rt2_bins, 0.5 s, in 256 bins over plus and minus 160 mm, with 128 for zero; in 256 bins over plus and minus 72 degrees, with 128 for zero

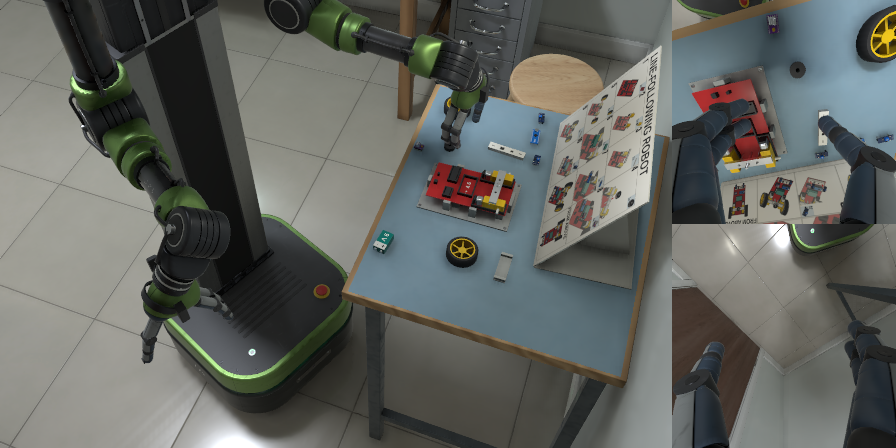R 395 -359 981, 0 0 -100, 17 99 0, 126, tips 0 -75 146, 12 74 147, -12 74 147. L 399 384 906, 1 -1 -100, -9 100 -1, 73, tips 0 46 146, 12 -45 147, -12 -43 147. Base. Camera 1031 -566 2059, -45 40 -80, 71 71 -5

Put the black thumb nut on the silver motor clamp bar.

0 128 128 128 128 128 128 0 128 128 128 128 128 128 128 128 128 104 135 99 128 128 162 175 128 117 128 128 137 128 128 137 128 128 128 128
